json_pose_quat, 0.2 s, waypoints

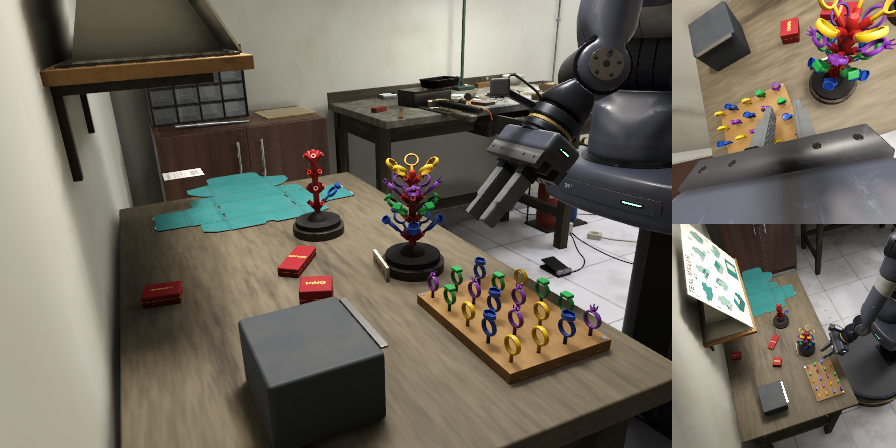R 471 79 913, 66 -11 -74, -23 -97 -6, 27. Base. Camera 918 552 1151, -41 -84 -36, -89 46 -6
{"arm": {"position": [0.471, 0.079, 0.913], "rotation": [0.011, 0.925, -0.119, 0.361], "gripper": 0.027}, "base": [0.000, 0.000, 0.000]}

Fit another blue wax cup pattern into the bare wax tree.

{"arm": {"position": [0.478, 0.087, 0.885], "rotation": [0.016, 0.925, -0.057, 0.375]}}
